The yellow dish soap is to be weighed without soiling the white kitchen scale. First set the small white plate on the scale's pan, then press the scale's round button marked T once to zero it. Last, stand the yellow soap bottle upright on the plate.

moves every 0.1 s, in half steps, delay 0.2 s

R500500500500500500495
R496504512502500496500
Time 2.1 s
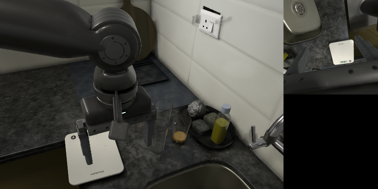C535 R490589329499600500407499462110e391516315

R489514532504500492485
R479526560506500486500
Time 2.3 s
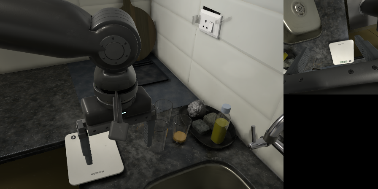C535 R490590329499600500407499462110e391516315

R473538584508500480482
R464544601510500474500
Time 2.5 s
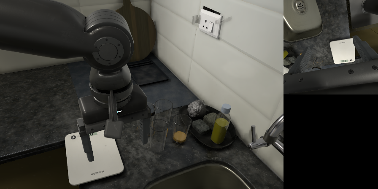C535 R489591333503600501407503463097e390516315

R462548609510500472486
R460550613513500470500
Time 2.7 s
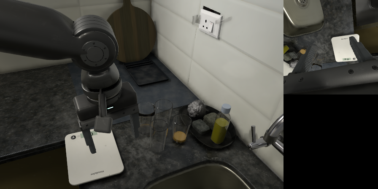C535 R486596342511599504408512463083e385516315

R460550615513500470486
R460550615513500470500
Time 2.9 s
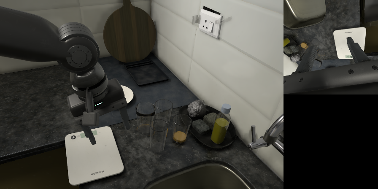C535 R482601354521597508410522463072e380515315

R460548615512500472486
R462546611514498472500
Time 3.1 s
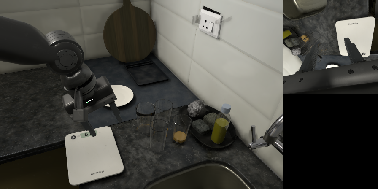C535 R478606366531594512413533465061e377515314

R462546607512498472500
R464544601510500474488
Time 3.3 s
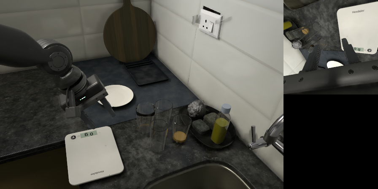C535 R475611378541590516417543466050e376515315

R464540595510500478500
R466538591512500480485
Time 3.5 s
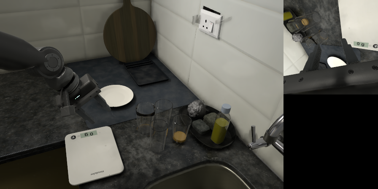C535 R471616388549585519422553467046e377515317

R466540593510500478500
R464542599510500478489
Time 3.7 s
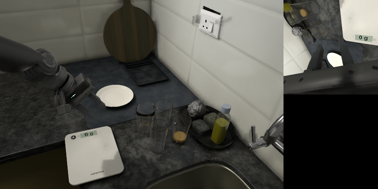C535 R469619396554581521425558469038e381515320

R462542605510500478500e573522573
R460542611512500478500e579532585
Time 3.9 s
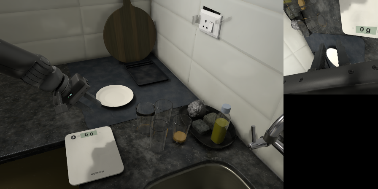C535 R464624408562575524431566471022e386516324

R460544613510500480500
R458546615510500482500
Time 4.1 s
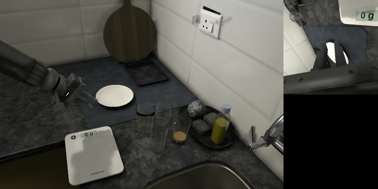C535 R460629419567569527436572473018e393518332

R458546609508500484500
R460546605506500486500
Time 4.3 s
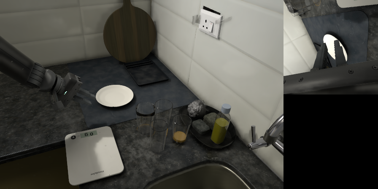C535 R456634431572563529442577476018e402522341

R467538587504498490500
R475528566502498494500e519544562
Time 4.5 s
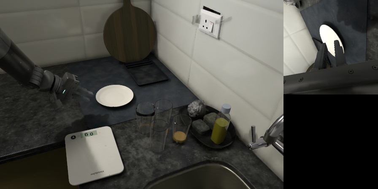C535 R452639442575558530446581478018e407528353

R485516538502500496500
R494508518
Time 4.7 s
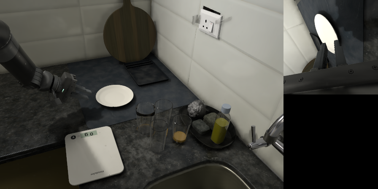C535 R448643451577555532449583479018e409534363

R498500504
hold
